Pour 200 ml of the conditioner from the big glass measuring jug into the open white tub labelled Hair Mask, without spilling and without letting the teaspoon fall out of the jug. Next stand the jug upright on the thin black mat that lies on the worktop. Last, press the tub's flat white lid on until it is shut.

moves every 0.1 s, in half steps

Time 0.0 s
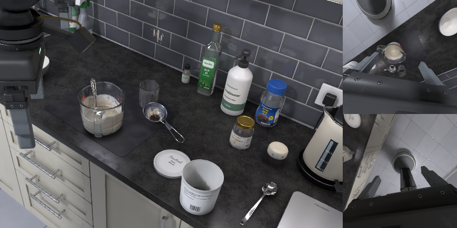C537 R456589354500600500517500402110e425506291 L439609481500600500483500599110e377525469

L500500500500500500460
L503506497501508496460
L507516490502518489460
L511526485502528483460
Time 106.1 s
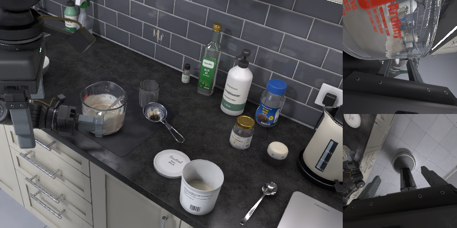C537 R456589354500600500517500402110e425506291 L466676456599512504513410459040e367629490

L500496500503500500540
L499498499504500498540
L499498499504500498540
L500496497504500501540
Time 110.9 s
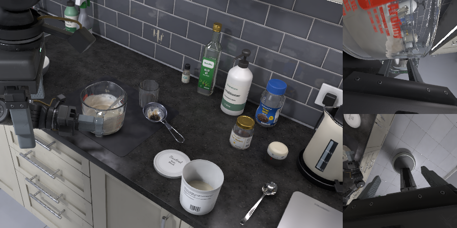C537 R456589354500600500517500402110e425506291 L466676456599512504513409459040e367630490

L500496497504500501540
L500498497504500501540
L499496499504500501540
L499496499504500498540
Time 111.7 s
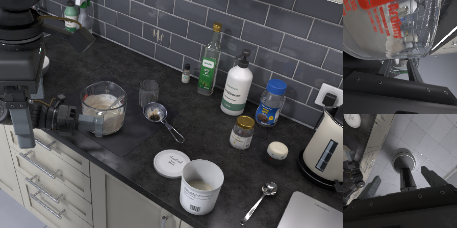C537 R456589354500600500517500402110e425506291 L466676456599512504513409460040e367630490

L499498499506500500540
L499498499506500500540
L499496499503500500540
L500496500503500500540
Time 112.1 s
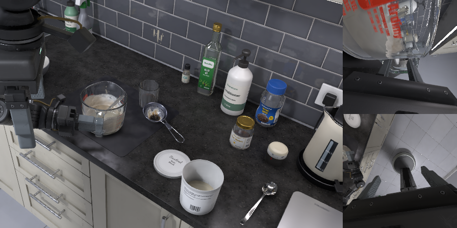C537 R456589354500600500517500402110e425506291 L466676456599512504513409459040e367630490

L500496500503500500540
L499498499504500501540
L500498497504500501540
L499498499506500500540
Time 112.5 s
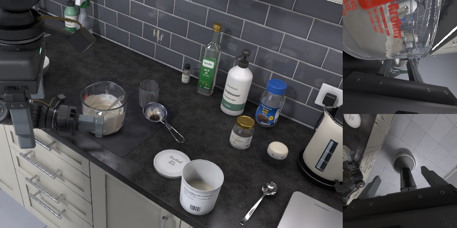C537 R456589354500600500517500402110e425506291 L466676456599512504513410459040e367630490

L499498499504500498540
L500496500503500500540
L500496500503500500540
L500496500504500501540
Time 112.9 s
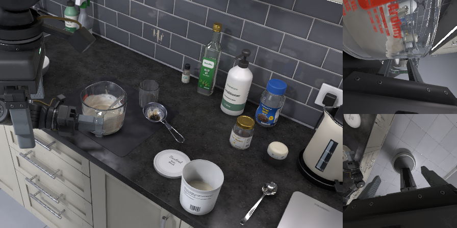C537 R456589354500600500517500402110e425506291 L466676456599512504512409459040e367630490

L499496499504500501540
L499496499504500501540
L499498499504500498540
L499498499504500498540
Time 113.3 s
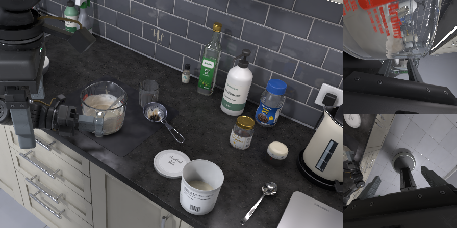C537 R456589354500600500517500402110e425506291 L466676456599512504512410459040e367630490

L499496499503500500540
L500496500504500501540
L501496499504500501490
L499496499504500501490
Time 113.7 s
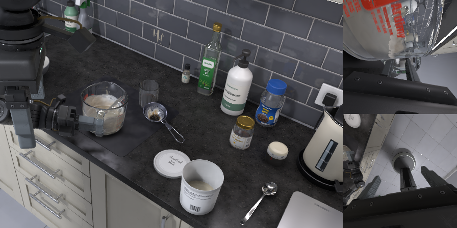C537 R456589354500600500517500402110e425506291 L466676456599512504512410459030e367630490

L499494499504500498469
hold
hold
hold
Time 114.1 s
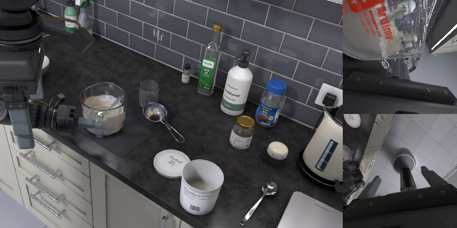C537 R456589354500600500517500402110e425506291 L466675456599512504512410458000e367630490

L500502500
L497500500
L493498499
L483496498
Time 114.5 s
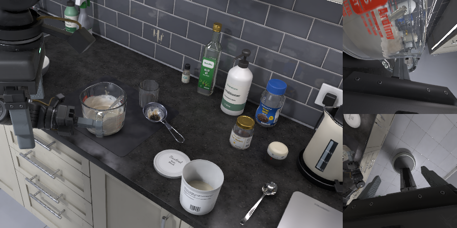C537 R456589354500600500517500402110e425506291 L465675456599512504512410458000e366629490

L472494498
L460492499
L453488498
L457488496
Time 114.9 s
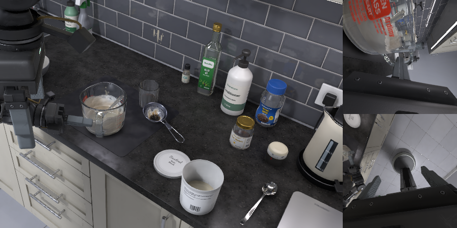C537 R456589354500600500517500402110e425506291 L457674456599512504512410458000e362627491

L467490497
L482494499
hold
hold
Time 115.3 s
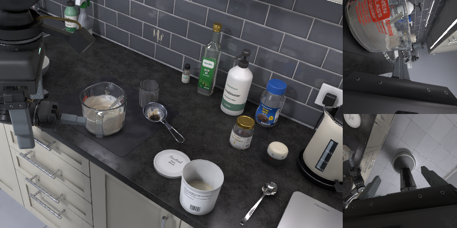C537 R456589354500600500517500402110e425506291 L454673456599512504512410457000e360625492

L502492477505502513500
L504482455508506524500
L513476441513510531500
L524476441514512532500
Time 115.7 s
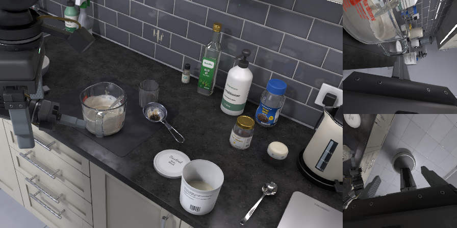C537 R456589354500600500517500402110e425506291 L455669447596528501525416451000e361622493

L538476443516512533500
L546478450516512533500
L543478458515510528500e549470509
L535482467514508523500
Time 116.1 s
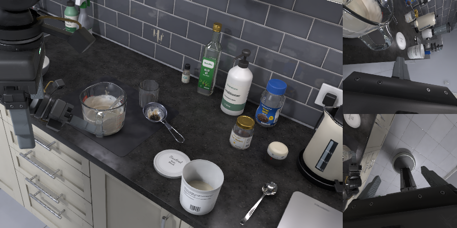C537 R456589354500600500517500402110e425506291 L464665437588547498537429440000e369617494

L530486467511508521540
L528490472509508519540
L529494480509506519540
L531496487509506519540
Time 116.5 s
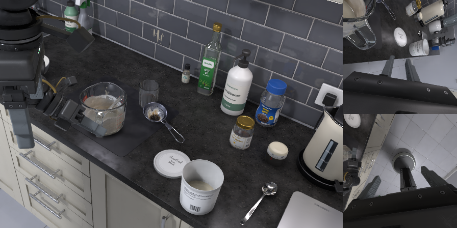C537 R456589354500600500517500402110e425506291 L471662432581558498543438434038e382611495

L536498490511506521529
L551504495513508528500
L565508500516510533500
L574512505519510536500
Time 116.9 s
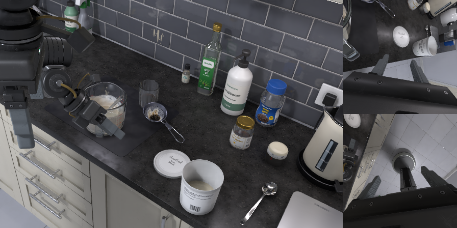C537 R456589354500600500517500402110e425506291 L482663432570572500548453426060e404602490

L575512504519510536500
L575510504519510536500
L572510504517510535500
L574508505519510533500e590468434
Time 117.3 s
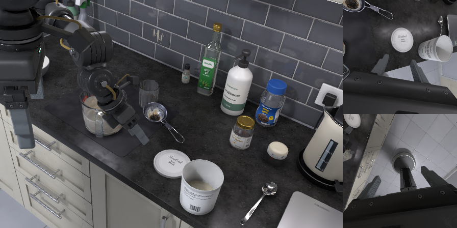C537 R456589354500600500517500402110e425506291 L498665433550586505551475418060e424595479

L574508505519510533500e586464421
L571506502517510532500e582462416
L565506503515510528500e574462413
L551502503514508521500e557474425
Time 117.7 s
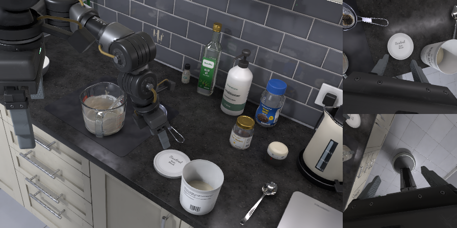C537 R456589354500600500517500402110e425506291 L512666434531594513548496412060e442588462

L533500503509504514500
L514500502
L503500503501500501500
hold
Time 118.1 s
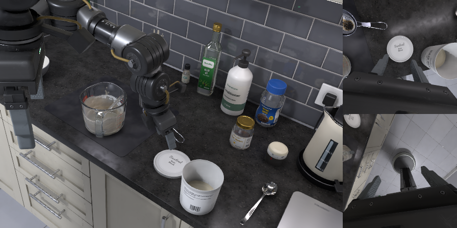C537 R456589354500600500517500402110e425506291 L515666434527595515547501412060e447586455

L500500500
hold
L517512508
L545536522
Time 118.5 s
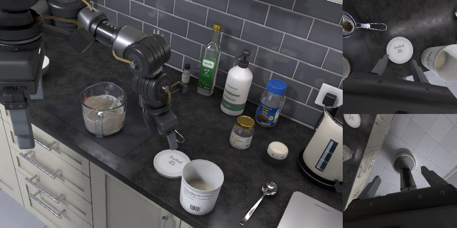C537 R456589354500600500517500402110e425506291 L517668436527595515547500412060e447587454

L568556535
L581568542
L575564539
L559556530
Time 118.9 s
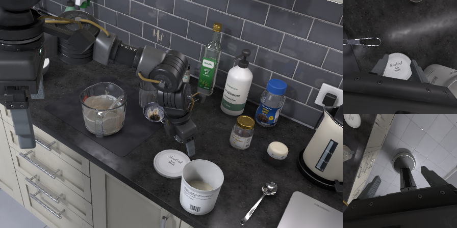C537 R456589354500600500517500402110e425506291 L532681444526595515547500412060e454596441

L546548523e531552401
L532544516e521552408
L520542508e512554427
L504538501e500536473
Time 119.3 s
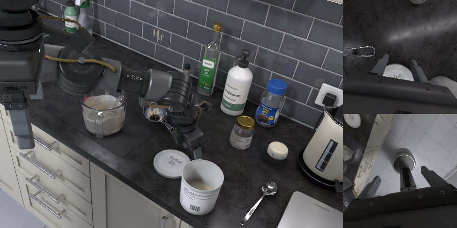C537 R456589354500600500517500402110e425506291 L537690446527595515547500412060e459607423

L491526495e495504520
L474514490e488480570
L462502482
L452496475
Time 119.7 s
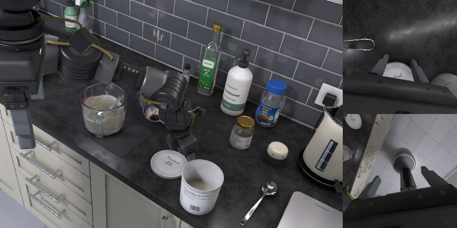C537 R456589354500600500517500402110e425506291 L532693443527595515547501412060e456605434

L446496470
L445496469
L443500470
L443500470
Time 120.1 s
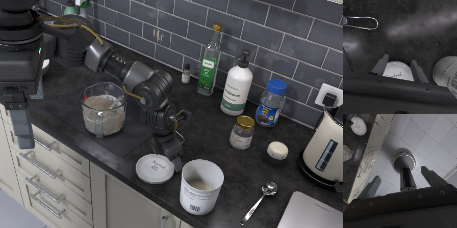C537 R456589354500600500517500402110e425506291 L521692437528595515547501412060e451602447

L445502471
L451500474
L459500479
L471500484
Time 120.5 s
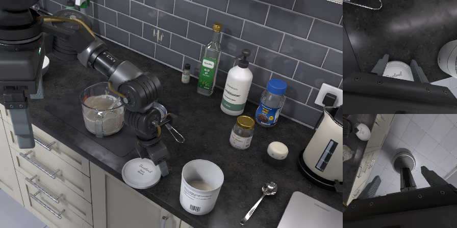C537 R456589354500600500517500402110e425506291 L511692433528595515547500412060e447601454

L483500489
L491502495
hold
hold
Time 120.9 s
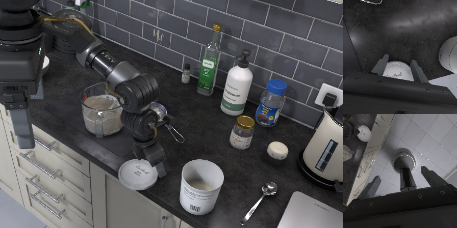C537 R456589354500600500517500402110e425506291 L510692432527595515547500412060e447601455

hold
L500478500499500499500
L499458499497500497500
L493444493494496492500
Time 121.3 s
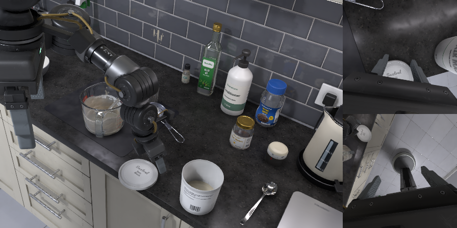C537 R456589354500600500517500402110e425506291 L510687431529595514547498412060e446599456

L482446487489492485480
L475458483485488478500
L471476482480486474500
L471490482479484473500
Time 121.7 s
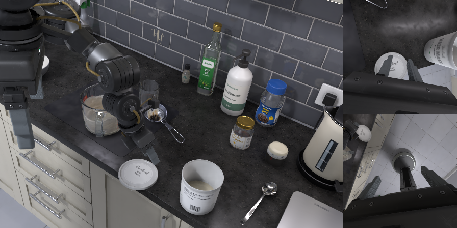C537 R456589354500600500517500402110e425506291 L504679428543590507553481418040e438597466

L472498483479482470500
L475502483479482470500
L474502481479484470500
L474500481479486470500
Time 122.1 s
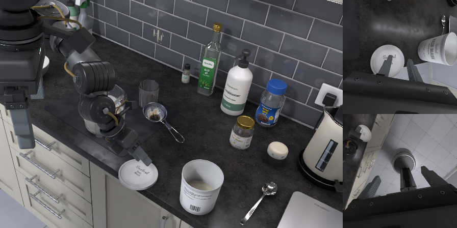C537 R456589354500600500517500402110e425506291 L499680424561580501556458429040e428603475

L472500483479484470500
L472500483479484470500
L472500483479484470500
L474498484479486470500
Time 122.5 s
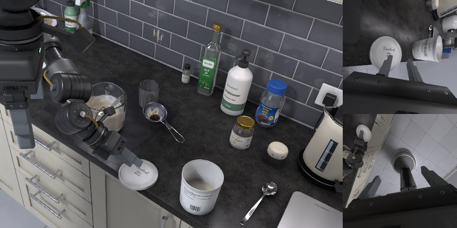C537 R456589354500600500517500402110e425506291 L494679421576565498553437443040e416613481

L474498484480486471500e430578515
L475498486480486471500e429598500
L475498488482486473500e431614483
L475496488483486471500e435624465
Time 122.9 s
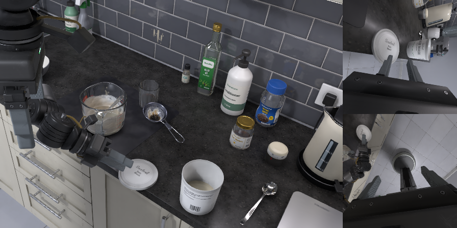C537 R456589354500600500517500402110e425506291 L488679418587550498544421458040e403631482

L473498489482484470500e441624449
L473498491480482468500
L473500491481480467500
L477504490481480467496e459594433
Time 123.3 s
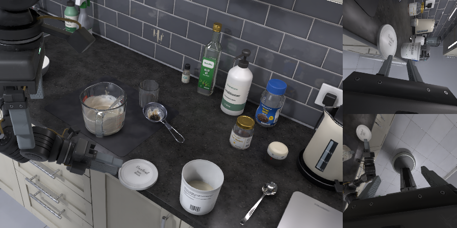C537 R456589354500600500517500402110e425506291 L482679416595531503531408475040e393652472

L480512492483478468500e447594425
L484522496484476470500e441590416
L487530499486472471500e440584405
L490534499487470472500e444576401
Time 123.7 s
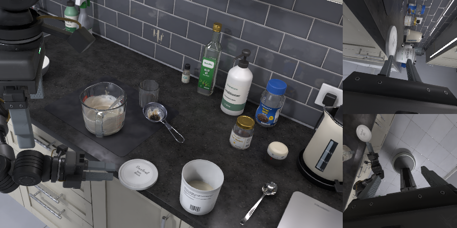C537 R456589354500600500517500402110e425506291 L479683415598513518515402490036e382669457

L490536499488470475500e448568393
L493536502489472476500e456558394
L499532504491474481500e470544402
L503528506495478487500e483532417
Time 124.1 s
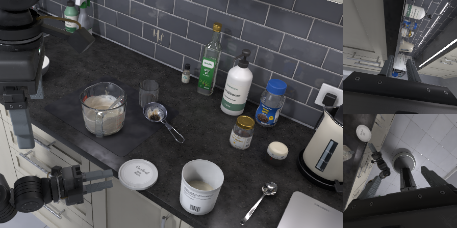C537 R456589354500600500517500402110e425506291 L478691416593501536501400499036e373681436

L504518504497482494500e493522439
L503510503499490499500e498512463
L501504501
hold
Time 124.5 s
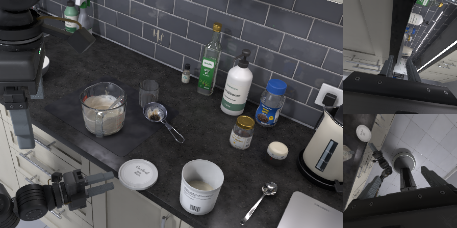C537 R456589354500600500517500402110e425506291 L479693417591500542500400500036e372684428

hold
hold
L514500505500498500494e501502490
L525500512e502504486
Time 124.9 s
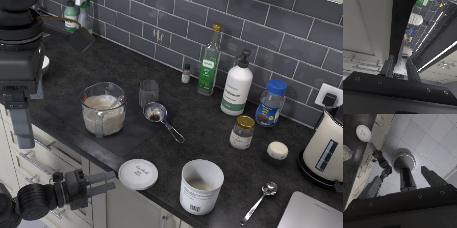C537 R456589354500600500517500402110e425506291 L481693418591500542500400500035e372684427

L529500513e508502491
L523500513500500500497
L516498509
L509500505
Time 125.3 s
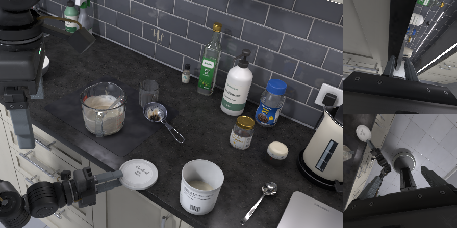C537 R456589354500600500517500402110e425506291 L485692420591499542500400500027e374684426

L504500501
hold
hold
L500500500500500500494
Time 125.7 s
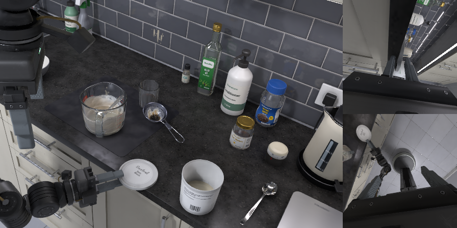C537 R456589354500600500517500402110e425506291 L485692420591500542500400500027e375684427

hold
L500500500500500500494
hold
L499500499500500500494
